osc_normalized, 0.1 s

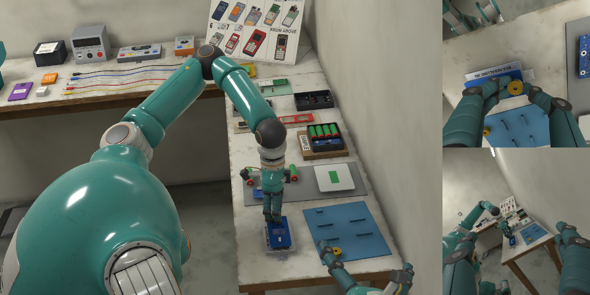R 442 -342 282, 31 95 -7, 85 -31 -42, 126, tips 0 -75 146, 12 74 147, -12 74 147. L 423 121 50, -1 -1 -100, 50 87 -2, 17, tips 0 18 146, 12 -16 147, -12 -17 146. Base. Camera 100 -1040 995, 15 84 -52, 97 -24 -11

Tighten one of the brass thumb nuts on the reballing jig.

[0.000, 0.000, 0.000, 0.000, 0.000, 0.000, -1.00, 0.000, 0.000, 0.000, 0.000, 0.000, 0.000, 0.000, 0.000, 0.000, 0.002, -0.001, -0.001, -0.003, -0.009, -0.341, 0.96, 0.000, 0.000, 0.000, 0.000, 0.000, 0.000, 0.000, 0.000, 0.000, 0.000, 0.000, 0.000]
